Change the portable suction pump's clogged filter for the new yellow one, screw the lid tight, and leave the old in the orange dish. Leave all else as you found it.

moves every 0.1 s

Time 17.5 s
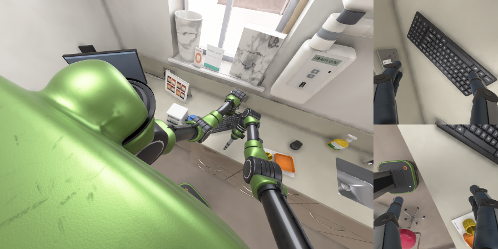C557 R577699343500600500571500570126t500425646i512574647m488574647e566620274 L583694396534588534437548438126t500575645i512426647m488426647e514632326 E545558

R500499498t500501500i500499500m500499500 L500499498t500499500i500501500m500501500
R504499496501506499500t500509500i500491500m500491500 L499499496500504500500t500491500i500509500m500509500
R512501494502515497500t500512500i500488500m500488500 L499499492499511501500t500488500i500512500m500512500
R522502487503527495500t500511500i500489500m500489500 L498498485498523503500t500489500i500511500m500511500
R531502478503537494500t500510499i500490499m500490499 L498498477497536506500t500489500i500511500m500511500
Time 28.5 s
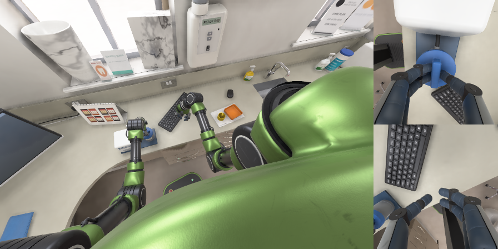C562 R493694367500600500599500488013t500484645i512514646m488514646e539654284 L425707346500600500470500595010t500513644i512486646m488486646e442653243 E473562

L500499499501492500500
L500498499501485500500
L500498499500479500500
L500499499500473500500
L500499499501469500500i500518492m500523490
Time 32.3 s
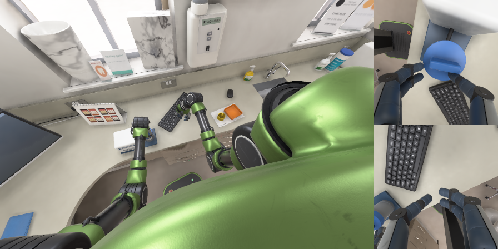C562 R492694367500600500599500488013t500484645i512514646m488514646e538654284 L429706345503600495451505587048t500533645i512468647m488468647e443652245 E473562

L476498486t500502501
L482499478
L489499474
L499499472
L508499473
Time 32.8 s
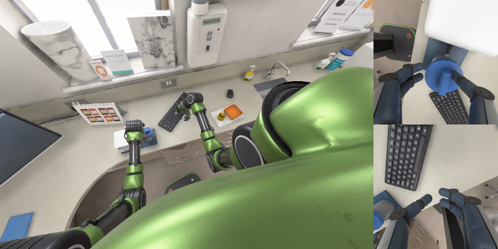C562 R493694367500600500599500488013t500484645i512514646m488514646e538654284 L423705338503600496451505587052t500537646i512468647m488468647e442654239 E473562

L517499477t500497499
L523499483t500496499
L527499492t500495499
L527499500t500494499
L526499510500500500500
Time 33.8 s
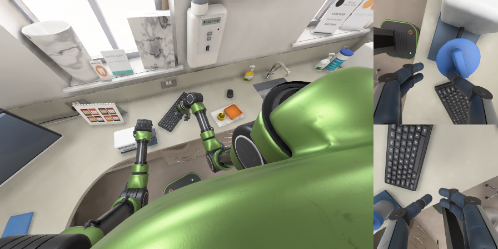C562 R492694367500600500599500488013t500484645i512514646m488514646e538654285 L435705341502600496451505587044t500529645i512468647m488468647e444653242 E473562

L474499515t500505501
L471499505t500505501
L472498494t500505500
L476498485t500504500
L482498478t500503500
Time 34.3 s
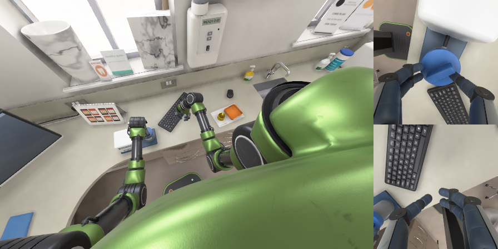C562 R493694367500600500599500488013t500484645i512514646m488514646e538654284 L425705343503600496451505587050t500535646i512468647m488468647e442652244 E473562

L489499477
L497500490t500499500
L504501506
L507500519t500497500
L507500523t500497500
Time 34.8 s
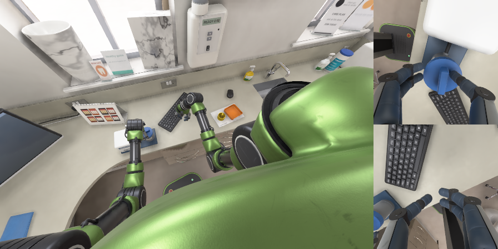C562 R493694367500600500599500488013t500484645i512514646m488514646e539654285 L424705342503600496451505587050t500536646i512468647m488468647e442653243 E473562

L505500517
hold
hold
hold
hold
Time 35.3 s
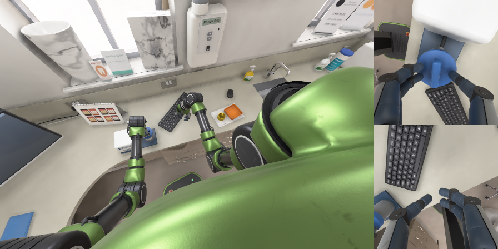C562 R493694367500600500599500488013t500484645i512514646m488514646e538654284 L425705346503600496451505587048t500533646i512468647m488468647e442652247 E473562

hold
Lt500496500i500504500m500504500
Lt500495500i500505500m500505500
Lt500495500i500505500m500505500
Lt500495500i500505500m500505500
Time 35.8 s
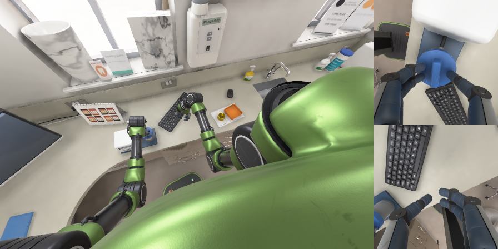C562 R493694367500600500599500488013t500484645i512514646m488514646e538654284 L425705346503600496451505587040t500529646i512472647m488472647e442652247 E473562

Lt500494500i500505500m500505500
Lt500495500i500505500m500505500
Lt500495500i500505500m500505500
Lt500495500i500505500m500505500
Lt500495500i500505500m500505500
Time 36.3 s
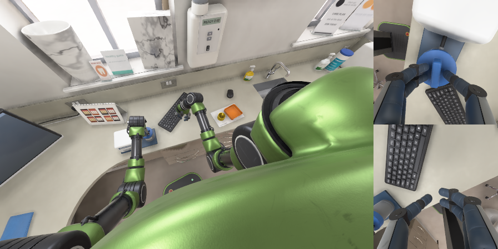C562 R493694367500600500599500488013t500484645i512514646m488514646e538654284 L425705346503600496451505587025t500522646i512479647m488479647e442652247 E473562

Lt500495500i500505500m500505500
Lt500495500i500505500m500505500
Lt500495500i500505500m500505500
Lt500495500i500505500m500505500
Lt500499500i500501500m500501500
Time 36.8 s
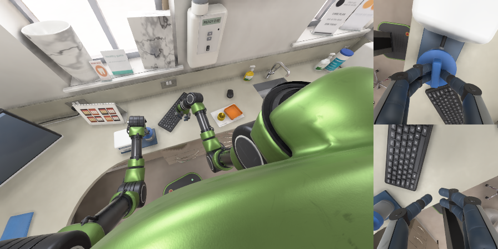C562 R493694367500600500599500488013t500484645i512514646m488514646e538654284 L425705346503600496451505587013t500515646i512486647m488485647e442652247 E473562

Lt500494497i500504498m500505498
Lt500488494i500508496m500509496
L500499499500499500500t500484493i500512495m500512495
L500499499500496500500t500486494
L500498499500492500500
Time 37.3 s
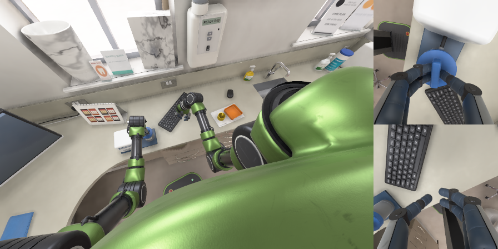C562 R493694367500600500599500488013t500484645i512514646m488514646e539654284 L425705346503600496449505586011t500514645i512486646m488486647e442652247 E473562

L501498499500489500500
L501497499500488500500
L500495499500489500500
L500490499500491500500
L500481499
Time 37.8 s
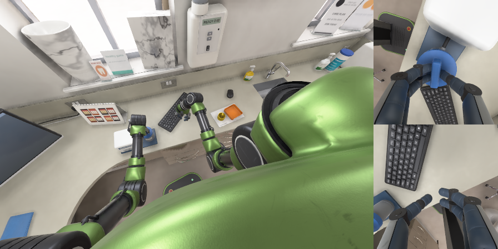C562 R493694367500600500599500488013t500484645i512514646m488514646e538654284 L425703346504600496437505578011t500514645i512486646m488486647e442651248 E473562

L500474499
L500473498
L500477498
L500485498
hold
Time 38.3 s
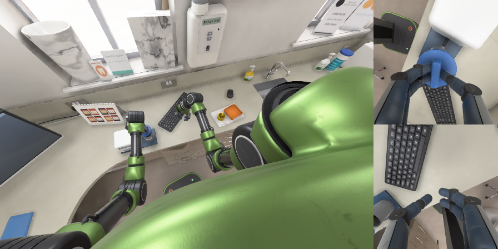C562 R493694367500600500599500488013t500484645i512514646m488514646e538654284 L425695346504600496436505577011t500514645i512486646m488486647e442651249 E473562

hold
hold
hold
R491499496500498500500 L496491498
R479499492500495500500 L488485495500499500500
R460499486500491500500 L470484490500497500500
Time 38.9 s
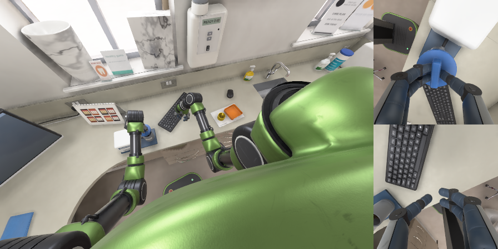C562 R490694366500600500599500490013t500484645i512514646m488514646e538654285 L424693346503600496436505577011t500514645i512486646m488486647e442651249 E473562

R444500481500488500500 L452490484500495500500
R430500477500485500500 L436495479500493500500
R422500474500484500500 L427498475500492500500
R417499473500483500500 L423499474500491500500
R416499472500484500500 L424499474500492501500
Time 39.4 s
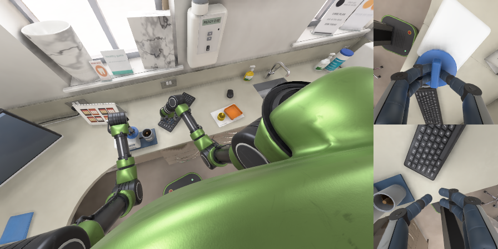C562 R465694358501600500600499509013t500484645i512514646m488514646e531653289 L401690339504600496430506571011t500514645i512486646m488486647e437651247 E473562

R415499472500485501500 L433499477500493501500
R416500472500486501500 L444499481500494501500
R422501474500488501500 L460499486
R431504476500489501500 L473499490500497501500
R449509482
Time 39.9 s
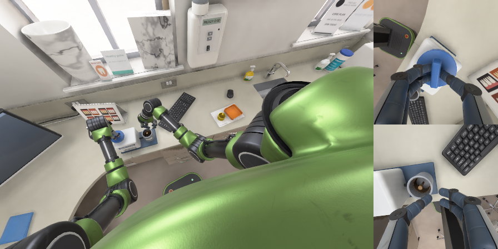C562 R434695349501600500596499527013t500484645i512514646m488514646e516648296 L381690332504600497425505566011t500514645i512486646m488486647e432651247 E473562

R468514488500495501500 L494499497
R484515494
R494512497
R499507499
hold
